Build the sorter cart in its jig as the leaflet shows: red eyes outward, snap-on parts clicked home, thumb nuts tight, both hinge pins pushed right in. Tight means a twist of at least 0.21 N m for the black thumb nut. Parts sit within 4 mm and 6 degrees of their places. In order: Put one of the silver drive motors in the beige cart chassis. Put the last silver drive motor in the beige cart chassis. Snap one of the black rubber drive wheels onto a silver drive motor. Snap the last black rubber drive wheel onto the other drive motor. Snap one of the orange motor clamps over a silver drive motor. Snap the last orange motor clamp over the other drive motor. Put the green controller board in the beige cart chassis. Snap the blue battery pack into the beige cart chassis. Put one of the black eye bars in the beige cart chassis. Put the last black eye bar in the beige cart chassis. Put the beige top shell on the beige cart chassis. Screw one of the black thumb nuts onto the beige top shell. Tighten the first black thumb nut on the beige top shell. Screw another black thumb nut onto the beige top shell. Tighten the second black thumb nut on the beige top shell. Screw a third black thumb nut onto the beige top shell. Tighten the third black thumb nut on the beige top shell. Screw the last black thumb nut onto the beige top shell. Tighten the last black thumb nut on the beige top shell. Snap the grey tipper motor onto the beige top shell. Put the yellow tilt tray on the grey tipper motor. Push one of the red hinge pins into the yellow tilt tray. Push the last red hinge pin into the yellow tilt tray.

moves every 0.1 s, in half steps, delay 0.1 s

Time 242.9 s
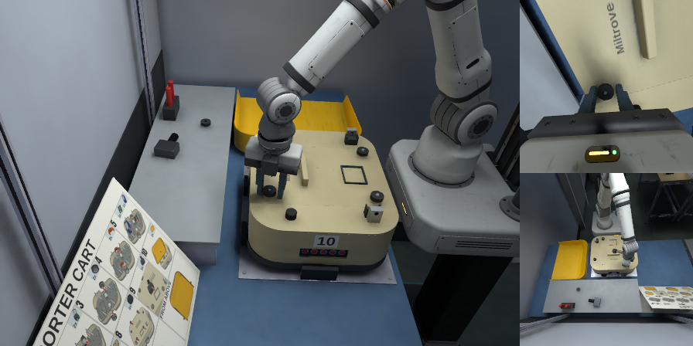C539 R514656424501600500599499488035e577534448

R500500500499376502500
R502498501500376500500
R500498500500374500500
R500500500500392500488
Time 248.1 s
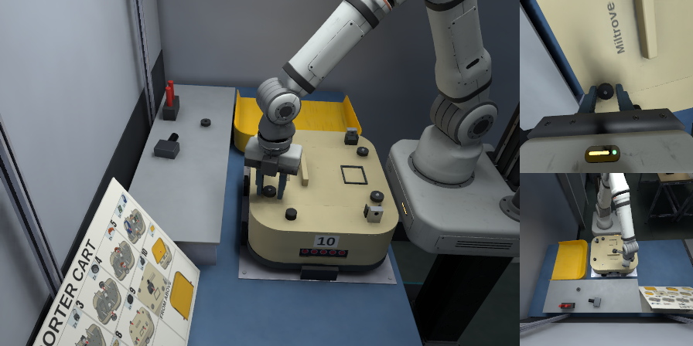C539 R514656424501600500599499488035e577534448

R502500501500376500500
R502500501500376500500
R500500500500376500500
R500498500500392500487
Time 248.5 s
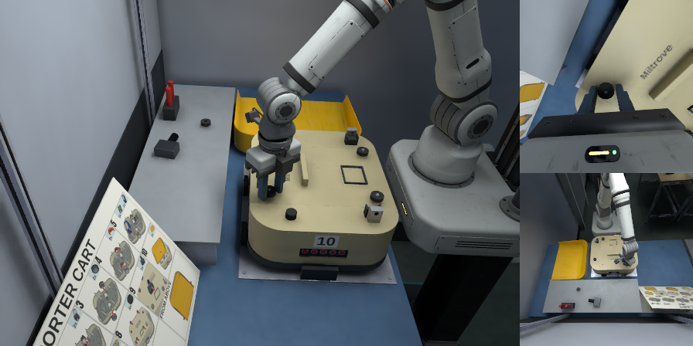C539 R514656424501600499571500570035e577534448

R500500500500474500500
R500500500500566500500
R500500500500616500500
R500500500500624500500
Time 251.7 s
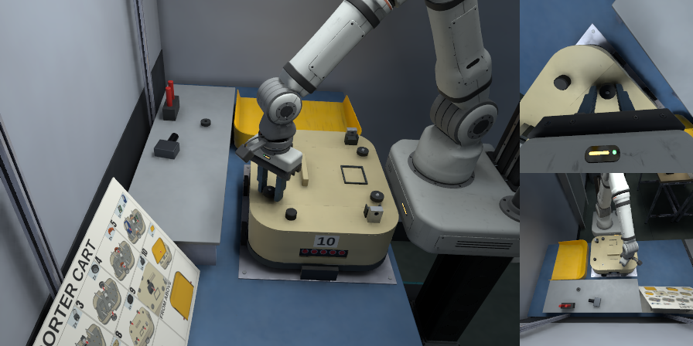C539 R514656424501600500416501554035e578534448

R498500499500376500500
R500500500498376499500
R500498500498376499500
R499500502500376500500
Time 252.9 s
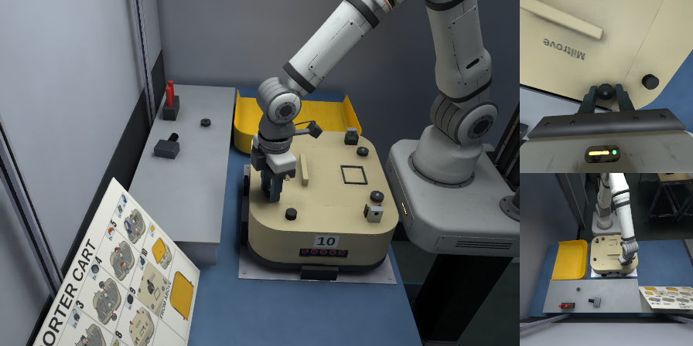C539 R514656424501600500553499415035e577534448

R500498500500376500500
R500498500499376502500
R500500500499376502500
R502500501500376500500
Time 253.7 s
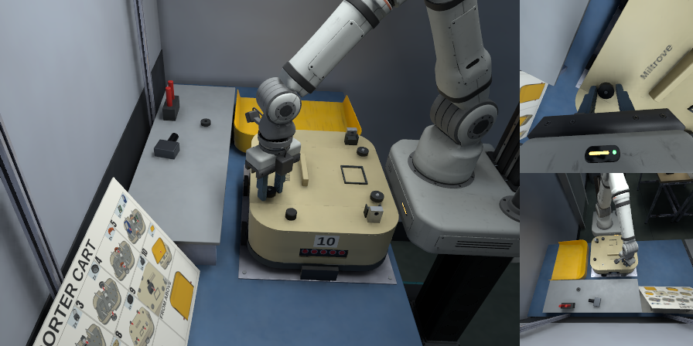C539 R514656424501600500572500570035e577534448

R500500500500474500500
R500498500500564500500
R500498500500614500500
R500498500500624500500
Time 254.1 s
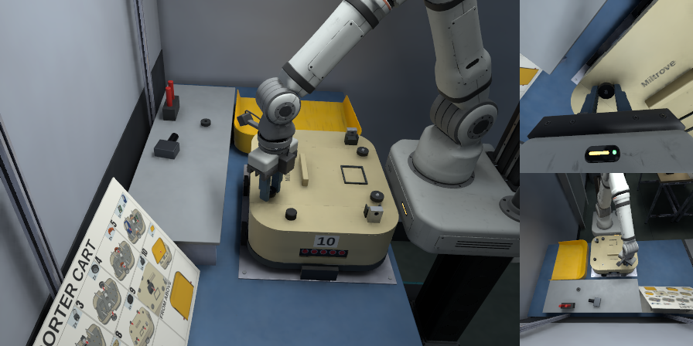C539 R514656424501600500571499570029e577534448

R502498501500626500500
R502498501500626500500
R502498501500624500500
R503498502500624500500
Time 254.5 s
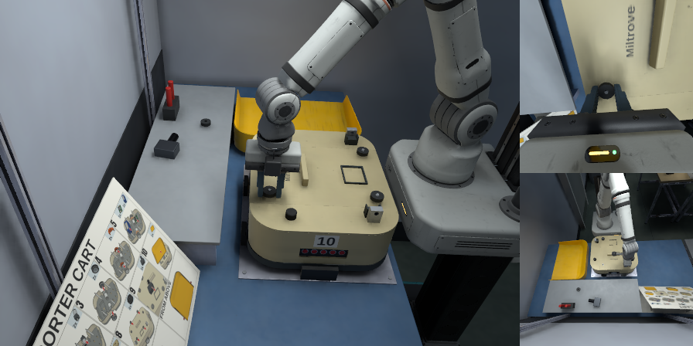C539 R513656424501600499599499487029e577534448

R503498502500624500500
R504498500501624498500
R504498500501624498500
R506498501501624498500
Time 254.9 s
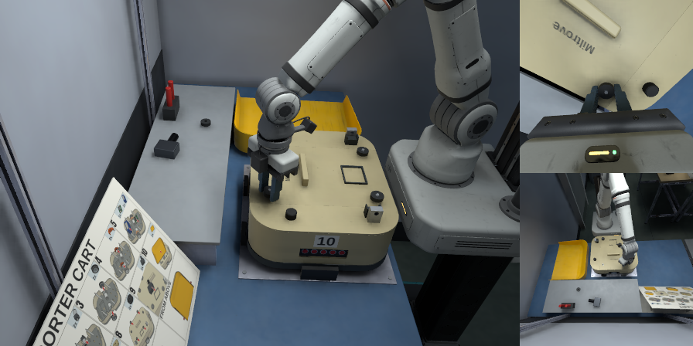C539 R513656424500600499552499415029e577534448

R507498499501624498500
R507498499501624498500
R505498498501626498500
R506498497499626497500
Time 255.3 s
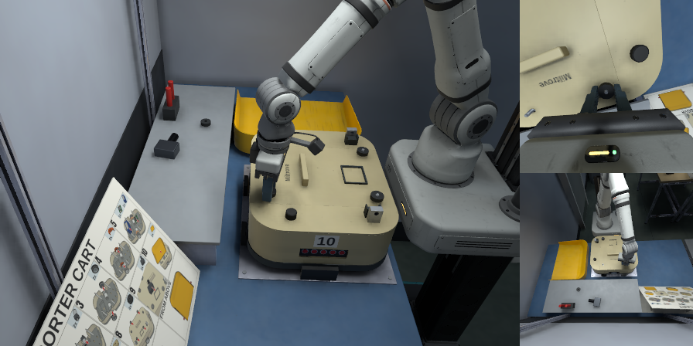C539 R513656424500600500466500406029e577534448

R506498497499624497500
R506498497499624497500
R505498496500624500500
R505498496498624499500
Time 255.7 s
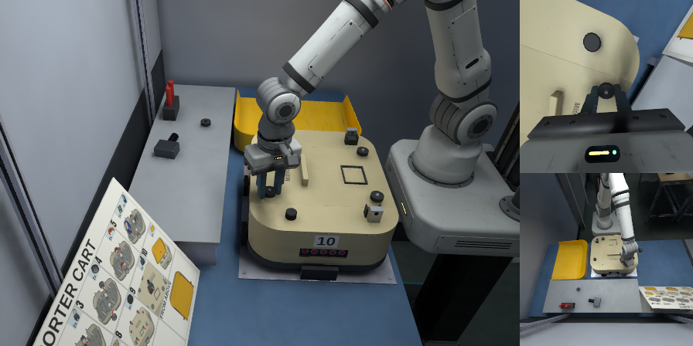C539 R513656425500600500405500468029e577534448

R505498496498624499500
R503498495498624499500
R503496495498624499500
R502496497498616499500
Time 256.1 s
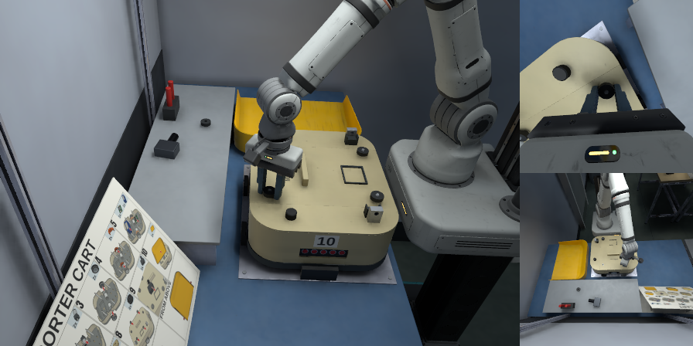C539 R514656425500600500416500554029e577534448

R502496497498576499500
R503498499500532500500
hold
R504498497501498498490
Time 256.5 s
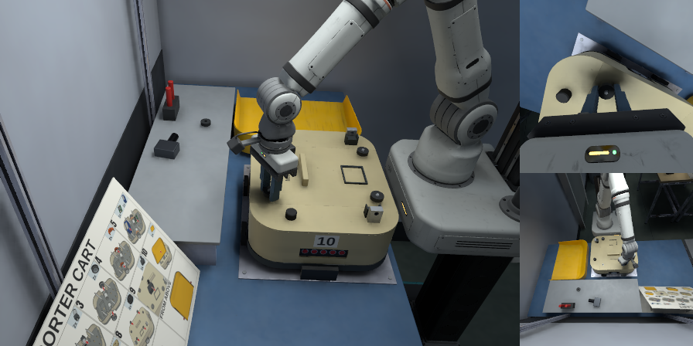C539 R514656424500600499448501585027e577534448

hold
hold
R504498497500448500510
R504498497500398500508
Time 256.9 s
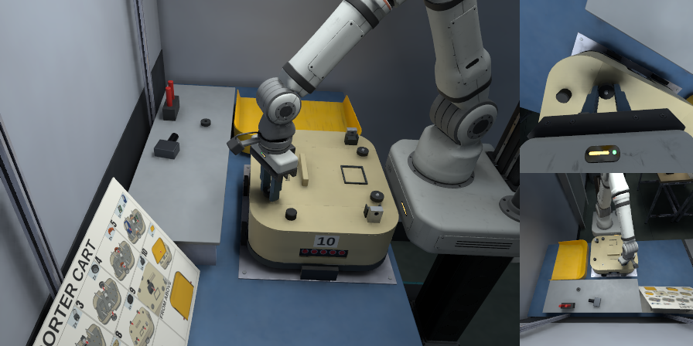C539 R514656424500600500445500584027e577534448

R504498497500374500500
R501498498500374500500
R500498500498374499500
R500500500498376499500
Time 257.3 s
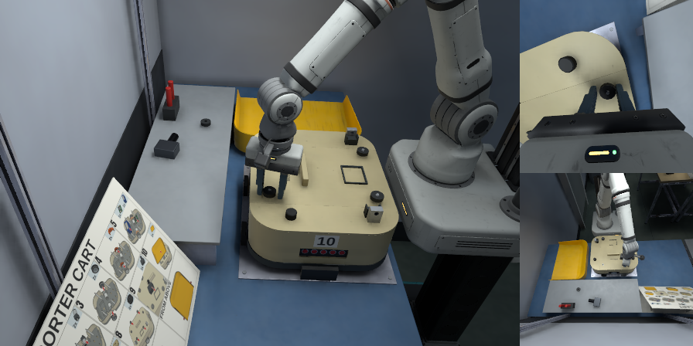C539 R514656424500600500401500512035e578534448

R500500500500376500500
R500500500500376500500
R500500500500374500500
R500500500500376500500
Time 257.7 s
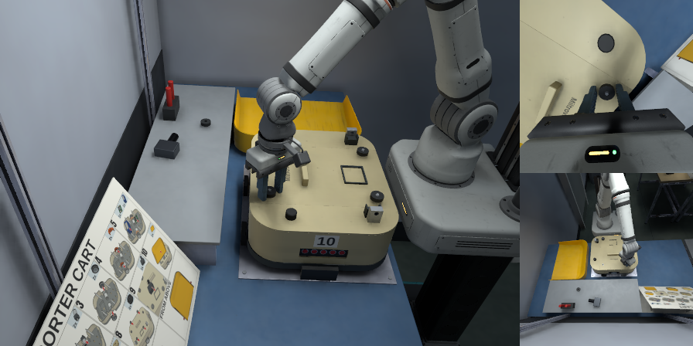C539 R514656424501600500429500430035e577534448

R500500500500376500500
R500498500500376500500
R500500500500376500500
R502500501500376500500
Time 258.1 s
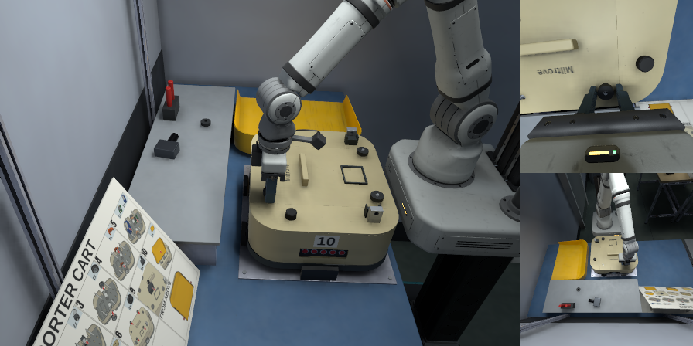C539 R514656424501600500510500401035e577534448

R500500500500376500500
R500498500500376500500
R500500500500376500500
R500500500500392500485
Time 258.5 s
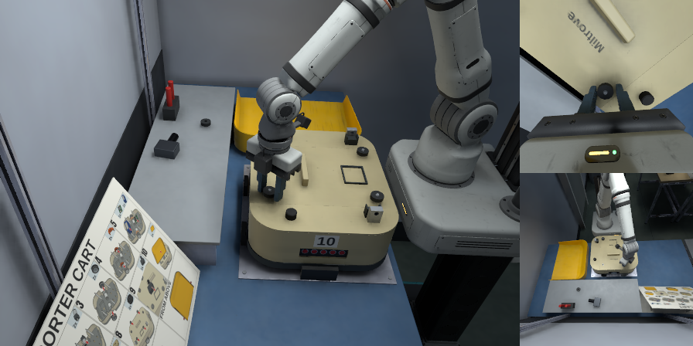C539 R514656424501600500584499446035e577534448

R500500500500474500500
R500498500500566500500
R502500501500614500500
R504500500500626500500
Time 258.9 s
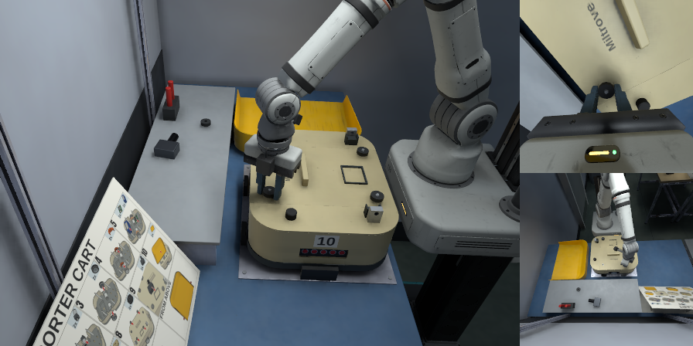C539 R513656424500600500584500446029e577534448

R504500500500628500500
R504498500498628499500
R504498497498626499500
R504498497498628499500
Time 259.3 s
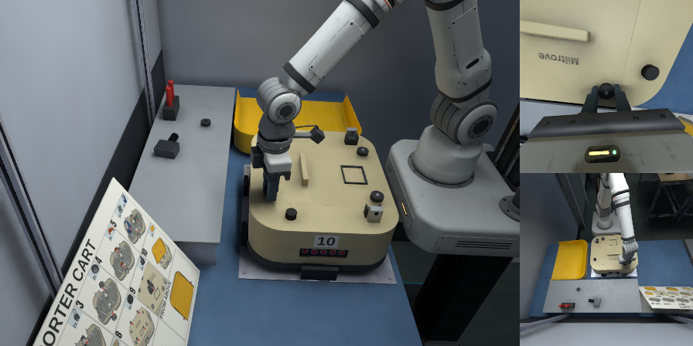C539 R513656424500600500512500401027e578534448

R501498498500630500500
R501500498500630500500
R500500500498628499500
R500500500498626499500
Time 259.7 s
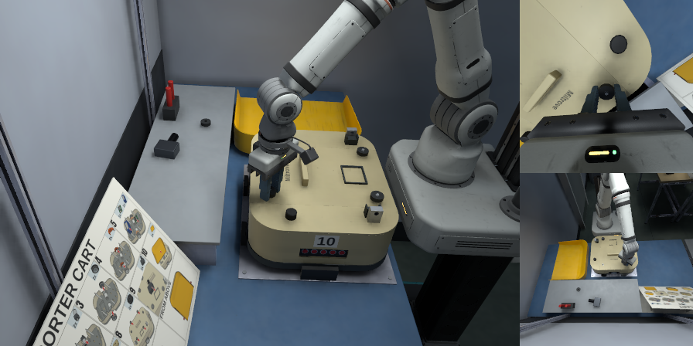C539 R514656424500600500429500429029e578534448

R502500501498626499500
R502500501500626500500
R503500502501626498500
R503500502501628498500
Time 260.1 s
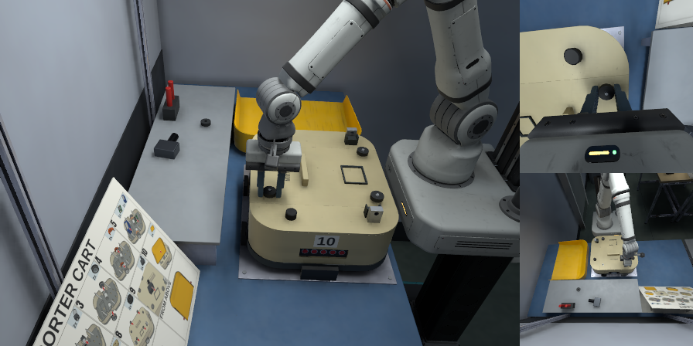C539 R513656424500600500401500511029e578534448

R503500502500628500500
R504500500500618500500
R504500500500576500500
R504500497501532498500
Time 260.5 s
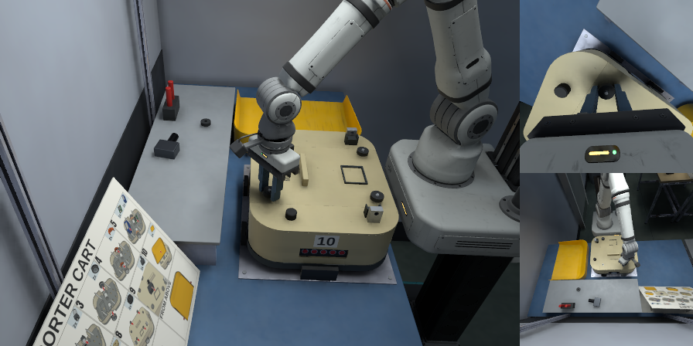C539 R513656424500600500441500581029e578534448

R504500497
hold
R504500497498502499510
R504500497498502499509
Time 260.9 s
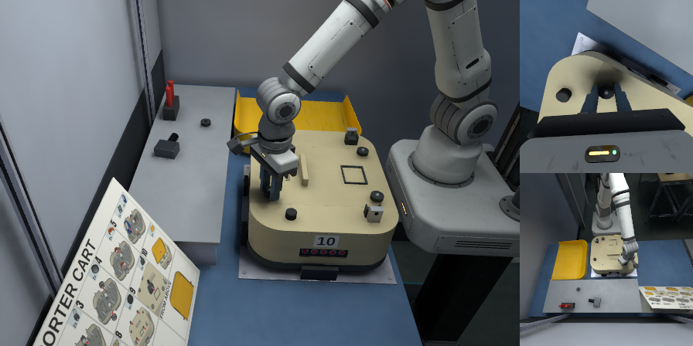C539 R513656424501600500447500585029e577534448

hold
R501498498500500500500
hold
hold
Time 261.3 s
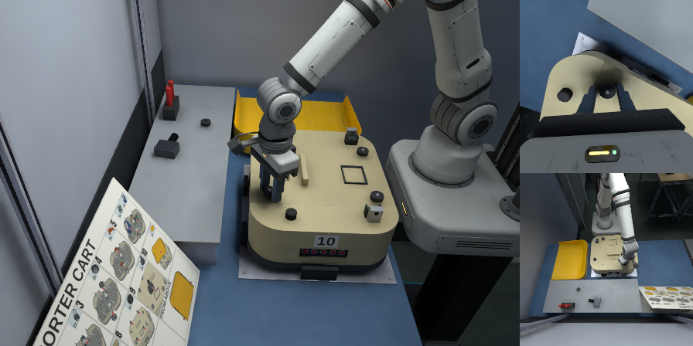C539 R514656424501600500447501585038e577534448

hold
R500478500
R498454503500496500513
R491430520500484500500
R483422539500468500500
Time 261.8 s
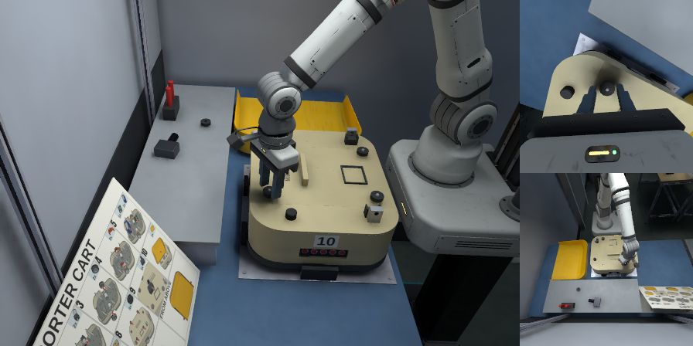C539 R514652424501600500446501584038e580532449

R472436555500448500500
R467458567500432500500
R466476566500424500500
R469484560500420500500
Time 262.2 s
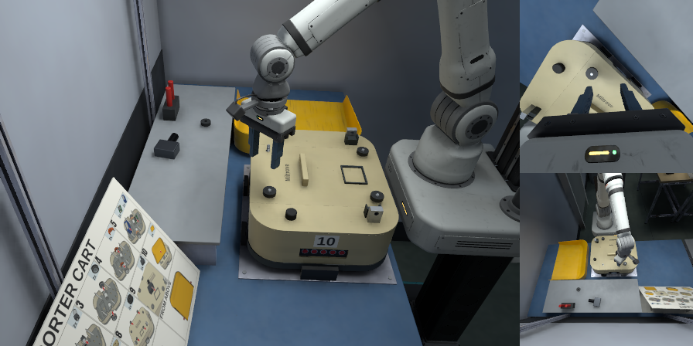C539 R509639435501600499421501561051e584530454

R474490552502418501500
R475492548502418501500
R477496545500418500500
R478498543500418500500
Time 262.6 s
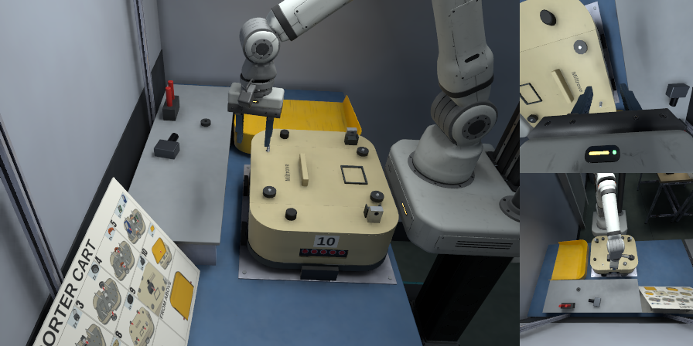C539 R503636446500600500400500508051e582530458

R479498541500418500500
R480498539502418501500
R479498541502418501500
R479500541500418500500
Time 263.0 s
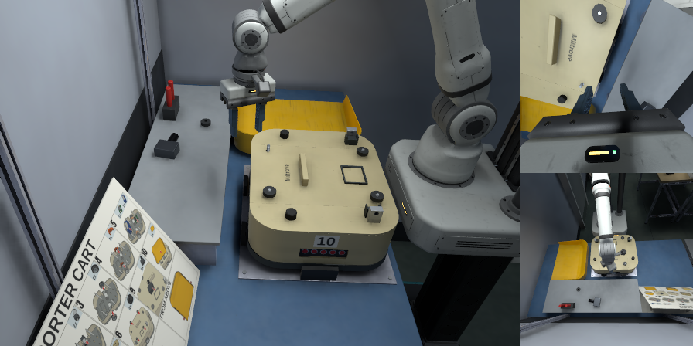C539 R498636455500600499413500451051e579532461

R479500541500420500500
R479502541500420500500
R479502541502418501500
R479502541502418501500
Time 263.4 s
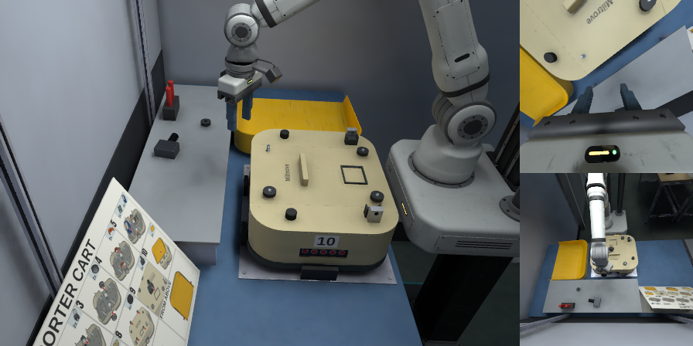C539 R494636463501600499455500411051e576533464

R479502541500418500500
R479504541500418500500
R479504541500418500500
R479504541502418501500
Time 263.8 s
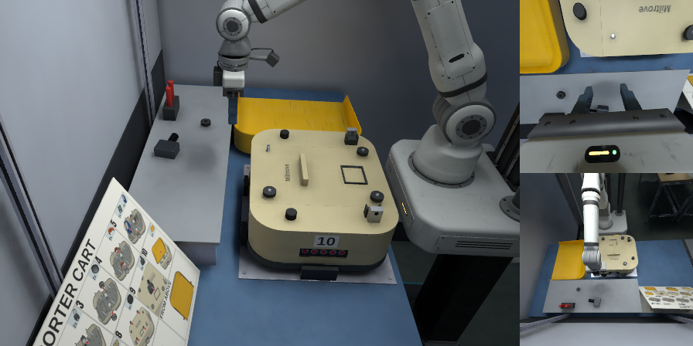C539 R489637472500600499513499401051e572535468

R479504541502418501500
R479504541500418500500
R480506539500418500500
R479506541502420501500
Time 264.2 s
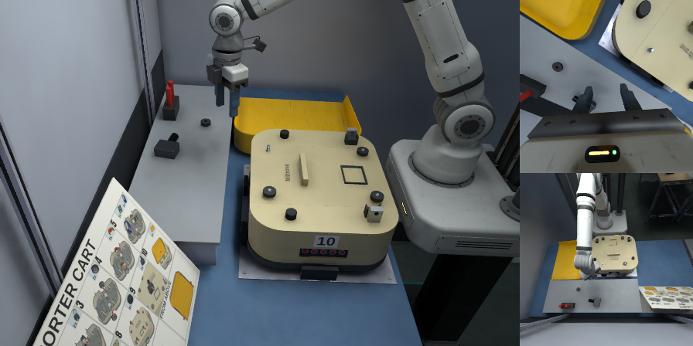C539 R485637480500600499566499425051e568538471

R479508541502420501500
R479508541500418500500
R479510541500418500500
R479512541500418500500
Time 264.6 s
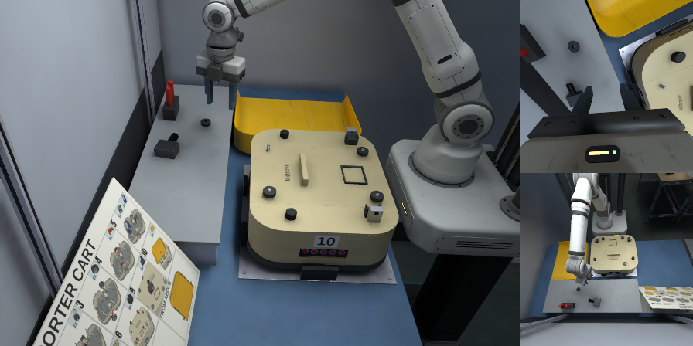C539 R480639489500600499597500474051e564542475

R477514545502418501500
R474516550502418501500
R472522555500420500500
R470532559500422500500
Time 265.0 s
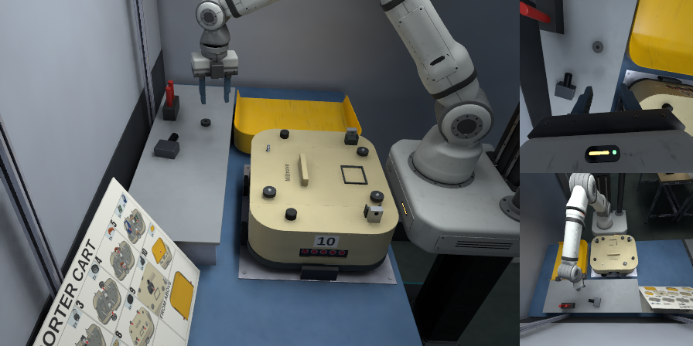C539 R476642498500600500595500532051e559546480

R470550561500430500500
R472564558502442501500
R480566539502462501500
R490554517502482501500
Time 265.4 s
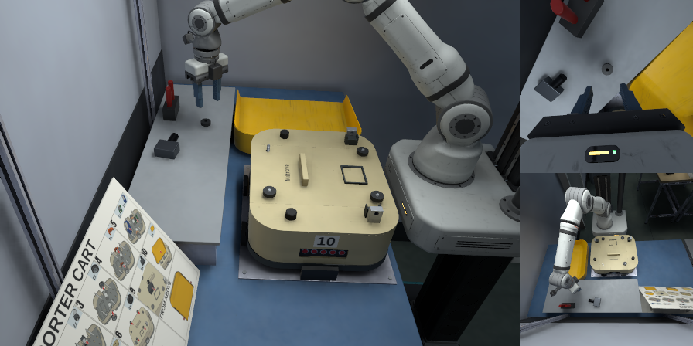C539 R469652511501600500567500574051e551556486

R498530503
hold
R500500500
hold
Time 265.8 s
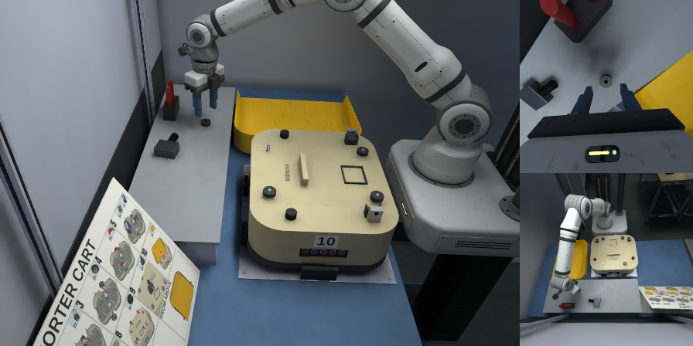C539 R468659513500600500561500579051e548560488

R500502500
R500514500498500499500
R499528502
R497538501
R498538499
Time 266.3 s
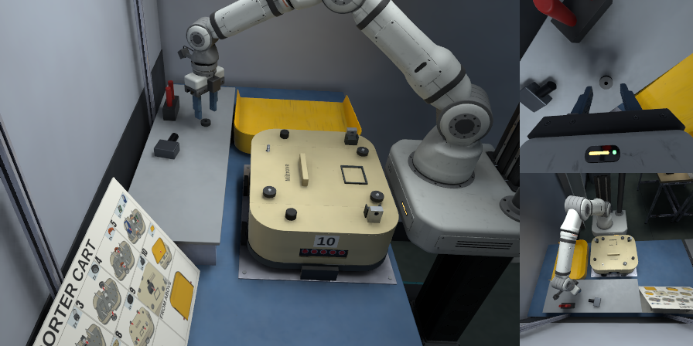C539 R468662513501600500561500579051e547561489

R501534498
R500530500499500502500
R500518500
hold
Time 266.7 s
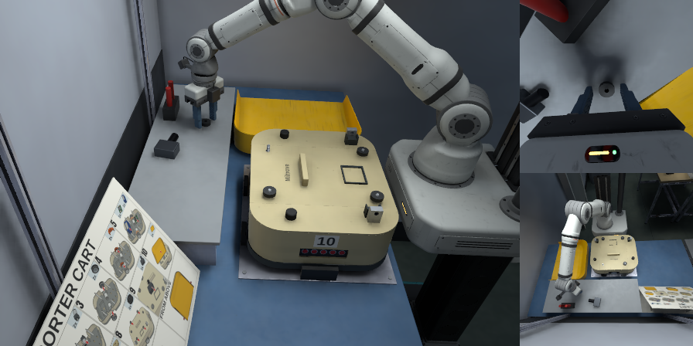C539 R468670513500600499561500579051e545565489

hold
hold
hold
R500502500500500500460
R500502500500500500460
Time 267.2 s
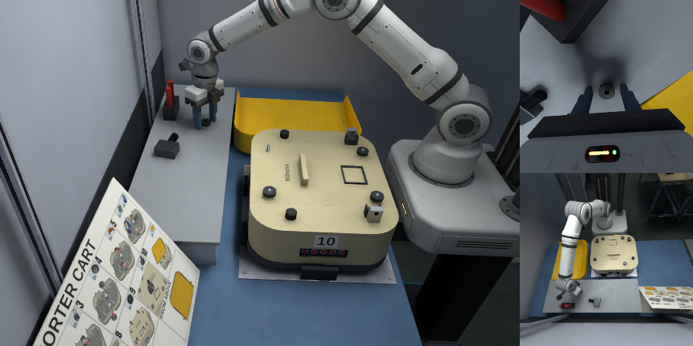C539 R468670513500600499561501579051e545565489

R500502500500500500460
R502500501500500500460
R502500501500500500466
hold
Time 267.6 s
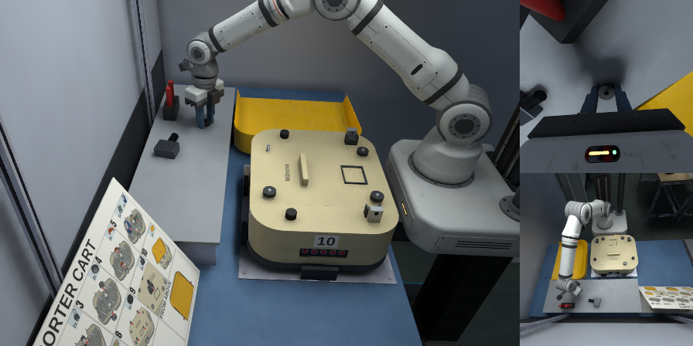C539 R468671513500600499561501579029e545565489

hold
R501496498
R502480497
R507462492
R525448475500498500500
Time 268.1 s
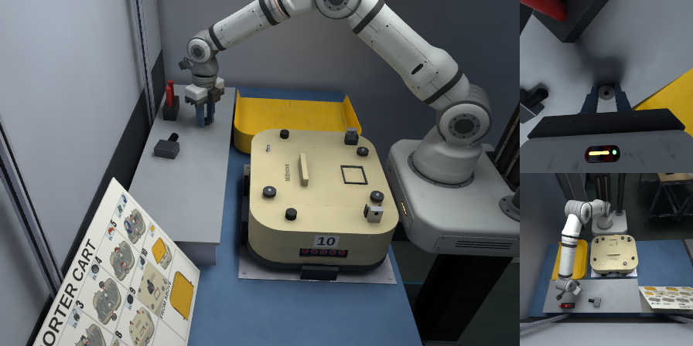C539 R468668513500600499561501579029e545564489

R549444454500494500500
R565442433500488500500
R575446423501484498500
R580450419499480497500
